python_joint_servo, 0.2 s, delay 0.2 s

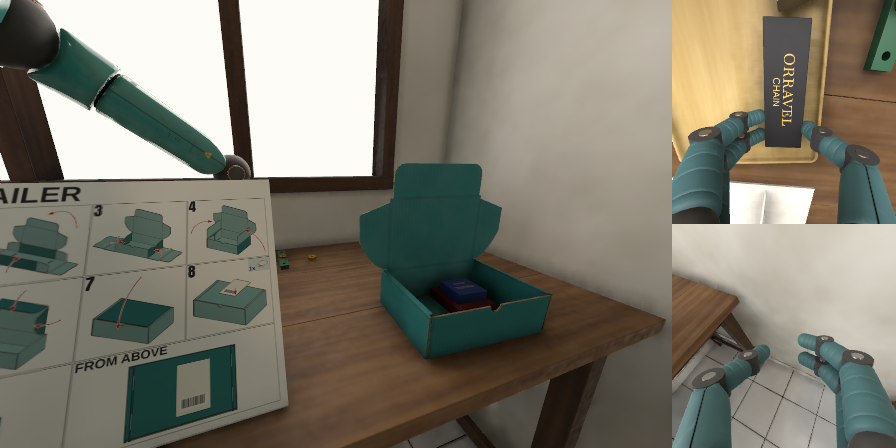R joints 46 63 -32 114 -146 69 -37, 589 -286 177, 78 0 -63, 1 -100 1, 30, tips 0 -24 145, 12 23 147, -12 23 147. L joints 75 100 -100 94 -80 52 -17, 359 573 39, 3 6 -100, 92 -39 0, 37, tips 0 27 145, 12 -27 146, -12 -27 146. Torso joints 478. Base. Head 46 14. Camera 173 67 283, 68 69 -24, 72 -70 0
right.servo_j([0.800, 1.093, -0.562, 1.989, -2.553, 1.204, -0.648])
right.gripper.move(0.030)
right.move_thumb(0.000, -0.024, 0.145)
right.move_index(0.012, 0.023, 0.147)
right.move_middle(-0.012, 0.023, 0.147)
left.servo_j([1.304, 1.745, -1.744, 1.635, -1.391, 0.910, -0.288])
left.gripper.move(0.037)
left.move_thumb(0.000, 0.027, 0.145)
left.move_index(0.012, -0.027, 0.146)
left.move_middle(-0.012, -0.027, 0.146)
torso.move(0.478)
base.move(0.000, 0.000, 0.000)
head.move(0.798, 0.245)

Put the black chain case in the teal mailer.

right.servo_j([0.800, 1.093, -0.562, 1.988, -2.552, 1.203, -0.649])
left.servo_j([1.404, 1.747, -1.656, 1.648, -1.393, 1.092, -0.239])
left.gripper.move(0.022)
left.move_thumb(0.000, 0.014, 0.142)
left.move_index(0.012, -0.017, 0.144)
left.move_middle(-0.012, -0.018, 0.144)
head.move(0.795, 0.245)
